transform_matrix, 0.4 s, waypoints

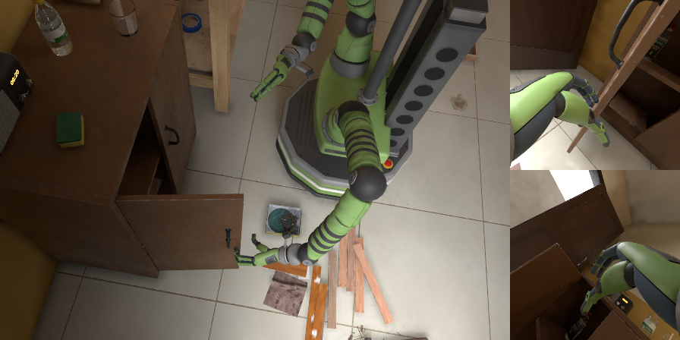R 401 350 856, 59 65 -47, -1 59 81, 62, tips 15 2 145, 23 80 143, 6 79 143. L 357 691 405, 64 -49 -59, -62 -79 -1, 69, tips 15 0 145, 23 -84 144, 6 -83 143. Camera 324 1167 2010, 3 -44 -90, -98 -17 5
right matrix: -0.805 -0.013 0.593 0.401 0.472 0.591 0.654 0.350 -0.359 0.807 -0.470 0.856; gripper: 0.062; thumb: 0.015 0.002 0.145; index: 0.023 0.080 0.143; middle: 0.006 0.079 0.143
left matrix: 0.460 -0.617 0.638 0.357 -0.371 -0.787 -0.493 0.691 0.807 -0.010 -0.591 0.405; gripper: 0.069; thumb: 0.015 0.000 0.145; index: 0.023 -0.084 0.144; middle: 0.006 -0.083 0.143

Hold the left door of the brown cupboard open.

right matrix: -0.731 -0.208 0.650 0.385 0.375 0.674 0.637 0.415 -0.570 0.709 -0.415 0.860
left matrix: 0.235 -0.794 0.560 0.310 -0.484 -0.595 -0.641 0.663 0.843 -0.120 -0.525 0.408; gripper: 0.061; thumb: 0.015 -0.005 0.145; index: 0.023 -0.078 0.144; middle: 0.006 -0.078 0.143
